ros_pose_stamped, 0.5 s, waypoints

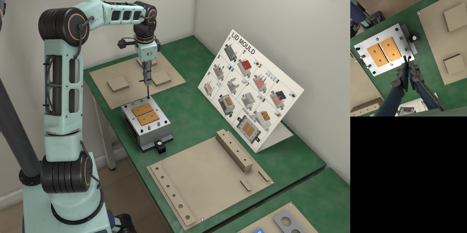R 361 419 181, 0 -2 -100, -1 100 -2, 4. Base. Camera 115 -566 1059, 23 64 -73, 94 -33 1
pose: {position: {x: 0.3608, y: 0.4189, z: 0.1812}, orientation: {x: 0.003, y: -1.000, z: 0.008, w: 0.002}}
gripper: {position: 0.0038}
base: {forward: 0.0000, left: 0.0000, turn_left: 0.000}

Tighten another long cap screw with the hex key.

pose: {position: {x: 0.3653, y: 0.4196, z: 0.1816}, orientation: {x: 0.549, y: -0.836, z: 0.008, w: 0.002}}
gripper: {position: 0.0000}
